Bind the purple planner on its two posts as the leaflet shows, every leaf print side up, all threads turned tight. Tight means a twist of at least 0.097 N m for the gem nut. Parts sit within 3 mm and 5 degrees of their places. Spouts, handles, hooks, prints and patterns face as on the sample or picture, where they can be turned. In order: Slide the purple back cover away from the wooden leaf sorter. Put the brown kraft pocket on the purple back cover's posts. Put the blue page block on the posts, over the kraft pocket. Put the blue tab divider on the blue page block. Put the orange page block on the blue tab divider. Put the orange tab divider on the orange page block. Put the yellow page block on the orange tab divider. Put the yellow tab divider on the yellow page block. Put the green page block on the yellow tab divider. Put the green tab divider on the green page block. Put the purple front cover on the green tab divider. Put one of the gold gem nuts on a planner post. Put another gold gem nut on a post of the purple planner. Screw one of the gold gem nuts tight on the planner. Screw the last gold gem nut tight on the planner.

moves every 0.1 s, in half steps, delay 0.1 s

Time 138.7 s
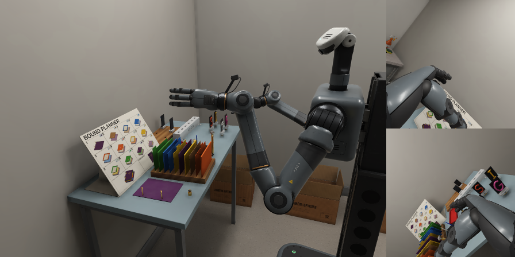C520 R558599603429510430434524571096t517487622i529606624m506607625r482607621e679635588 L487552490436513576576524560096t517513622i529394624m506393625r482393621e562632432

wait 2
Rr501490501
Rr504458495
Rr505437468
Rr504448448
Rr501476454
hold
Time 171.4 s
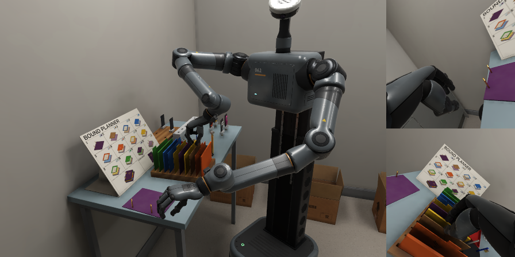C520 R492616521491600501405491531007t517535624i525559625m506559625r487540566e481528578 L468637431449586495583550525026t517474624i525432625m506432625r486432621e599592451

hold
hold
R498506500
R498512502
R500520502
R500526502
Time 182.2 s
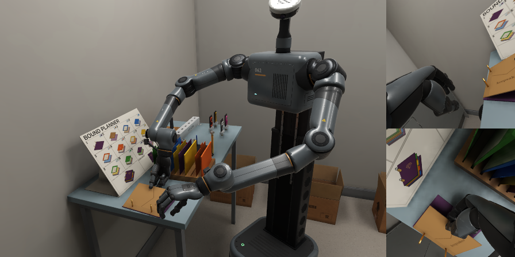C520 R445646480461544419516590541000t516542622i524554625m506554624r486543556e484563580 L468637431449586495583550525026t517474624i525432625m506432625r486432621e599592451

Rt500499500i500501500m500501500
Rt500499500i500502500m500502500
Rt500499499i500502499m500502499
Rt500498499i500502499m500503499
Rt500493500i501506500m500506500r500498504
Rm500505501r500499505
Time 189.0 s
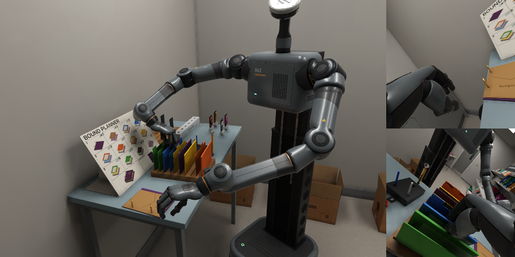C520 R462626537510599497595490469000t516540623i524555625m506555624r487540561e485555604 L468637431449586495583550525026t517474624i525432625m506432625r486432621e599592451

R500460498r500501497
R499448494
R494440483
R487436465r500501499
R481434444 L500500500
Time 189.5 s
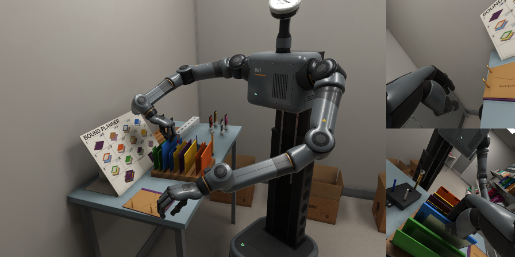C520 R461614535510599497595490469000t516540623i524555625m506555624r487541558e484551604 L468637431449586495583550525026t517474624i525432625m506432625r486432621e599592451

R479434428
R476436421 L500500498
R476436419500500502500
R478436421500498504500
R481446432497496508500
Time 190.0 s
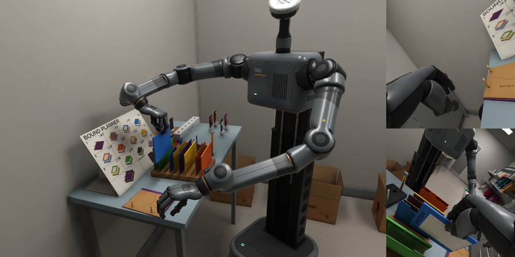C520 R455597516510599497595490469000t516540623i524555625m506555624r487542557e481548586 L468637431449586495583550525026t517474624i525432625m506432625r486432621e599592451

R485458444495492512500
R494476459492484519500
R499490470489480525500
R500498476487478527500
R500500478487478527500
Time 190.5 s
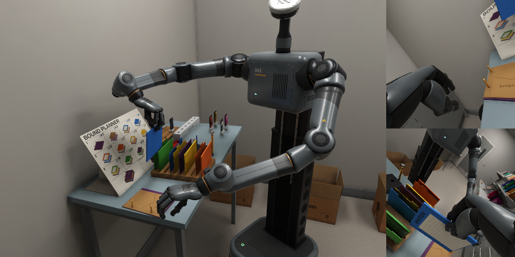C520 R452588502497600492598501480000t516540623i524555625m506555624r487542557e481543573 L468637431449586495583550525026t517474624i525432625m506432625r486432621e599592451

R502506480487478527500
R502510478487476527500
R502514480487476527500e497486514
R502516482487476527500e498490516
R502518482487476527500
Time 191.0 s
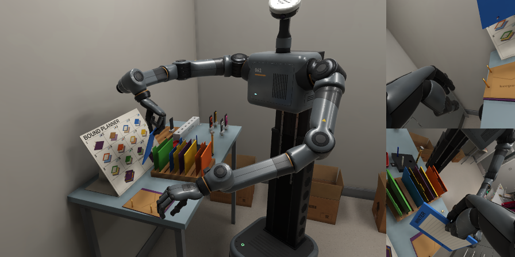C520 R451590496475594478597525500000t516540623i524555625m506555624r487542557e480540576 L468637431449586495583550525026t517474624i525432625m506432625r486432621e599592451

R504522480487478527500
R502524482487478527500t508538478i498477489r500501499
R502528484487476525500
R502530484487476525500
R502532484487478527500
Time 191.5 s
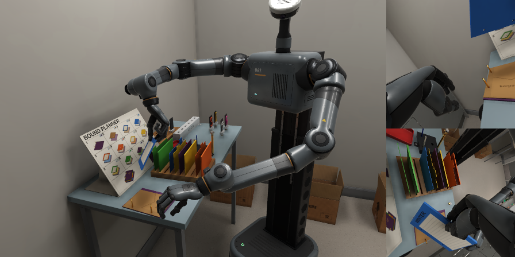C520 R450597490460583461586549516000t517540623i524555625m506555624r486543556e480541580 L468637431449586495583550525026t517474624i525432625m506432625r486432621e599592451

R501536486487478527500
R501540488487476527500
R499542490487476527500
R499544490487478527500
R501548490487478527500
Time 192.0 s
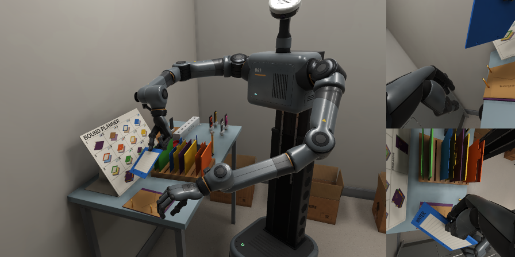C520 R450606485451566443566571525000t517540623i524555625m506555624r486543556e480544585 L468637431449586495583550525026t517474624i525432625m506432625r486432621e599592451

R501550490487478527500
R501550490487476527500
R501554492487476527500
R499558494487478527500
R499558494487478527500 L500500502
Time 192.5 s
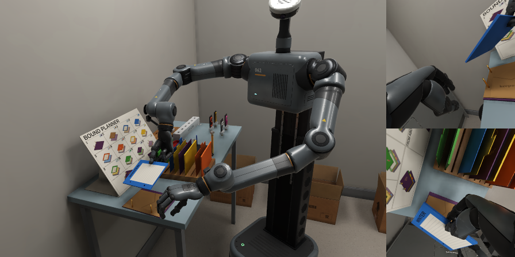C520 R449620482451546426539588528000t517540623i524555625m506555624r486543556e481550588 L468637431449586495583550525026t517474624i525432625m506432625r486432621e599592451

R498558496487478527500
R500558498490480523500
R500544498492486517500
R500532500495490512500
R500518502497496506500
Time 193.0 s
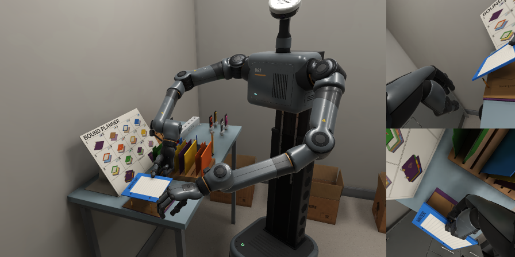C520 R449634480458528414514596524000t517540623i524555625m506554624r486543556e483558589 L468637431449586495583550525026t517474624i525432625m506432625r486432621e599592451

R500510500498498502500
R500506500
R500506500
hold
hold
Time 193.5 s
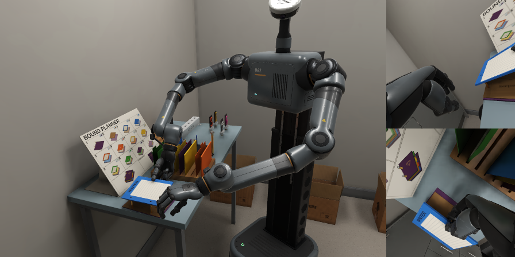C520 R449637480460525412511597523000t517540623i524555625m506554623r486543556e483560588 L468637431449586495583550525026t517474624i525432625m506432625r486432621e599592451

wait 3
R502498500
hold
hold
Ri498476488
hold
R500500500500500502500
R502500500500502504500
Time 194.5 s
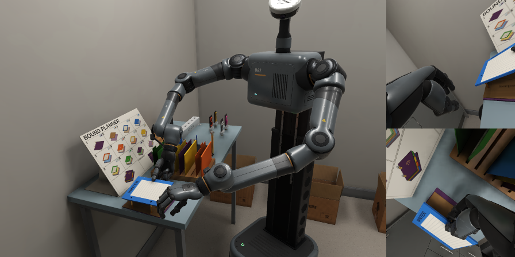C520 R449638480459526412511597523000t517540623i524555625m506554623r486543556e483560588 L468637431449586495583550525026t517474624i525432625m506432625r486432621e599592451

R502502500499502508500e498496496
R502504500497502508500e499498494
R502506500497502506500
R502510500
R500512502
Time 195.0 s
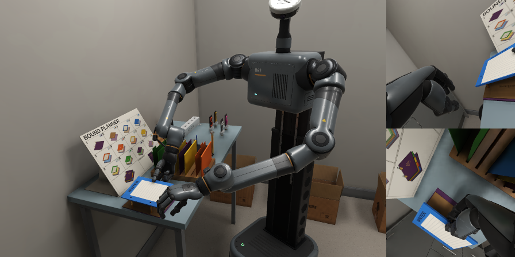C520 R450639479457522413506597522000t517540623i524555625m506554623r486543556e483560587 L468637431449586495583550525026t517474624i525432625m506432625r486432621e599592451

R500514502502500500500
R500514500504500498500
R500512500
R500508500502500498500
hold
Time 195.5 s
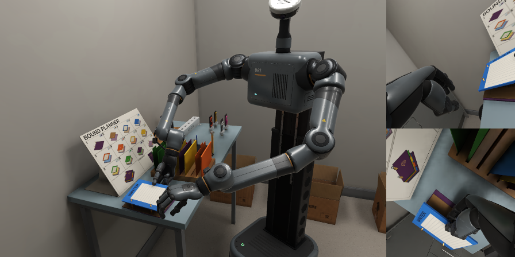C520 R449643480457525413507597524000t517540623i524555625m506554623r486543556e483561586 L468637431449586495583550525026t517474624i525432625m506432625r486432621e599592451

R500500500
hold
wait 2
Rt504521492i499487495m500491496
Rt499500500i500499500m500499500
Rt500499500i500501500m500501500
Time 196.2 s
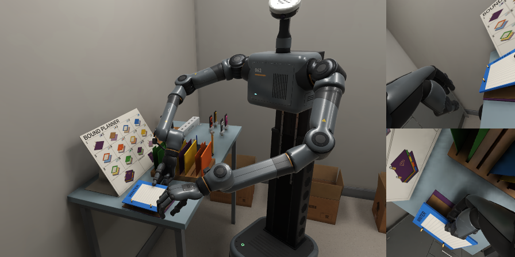C520 R449643479457525413508597525000t517539623i524555625m506554624r486543556e484562585 L468637431449586495583550525026t517474624i525432625m506432625r486432621e599592451

Rt500499500i500502500m500502500
Rt500499499i500502499m500502499
Rt500498499i500502499m500502499
Rt500494500i501506499m500506500r500499504
Ri501506499m500507500r500497506
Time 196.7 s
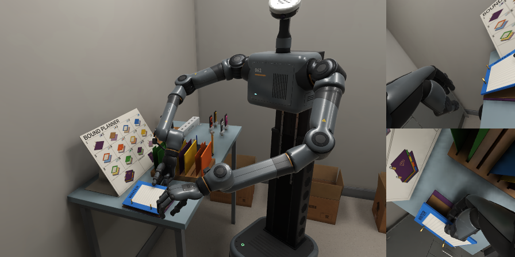C520 R449643479457525413507597524007t517536623i525559625m506559624r486543556e483562585 L468637431449586495583550525026t517474624i525432625m506432625r486432621e599592451

Rm500506500r500497507
Rm500504500r500499506
Rr500500504
Ri500498500m500500501r500500503
R502498500502500500500i500497500m500498500
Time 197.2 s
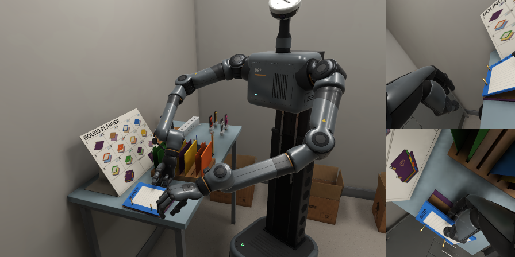C520 R449643479457525413507597524019t517531623i525567624m506567624r487540565e483562585 L468637431449586495583550525026t517474624i525432625m506432625r486432621e599592451

Ri500496500m500497500
R502498502506500497500i500495499
R502498504515500493500i500495499
R502496504523500490500
R505496507531500487500i500496499
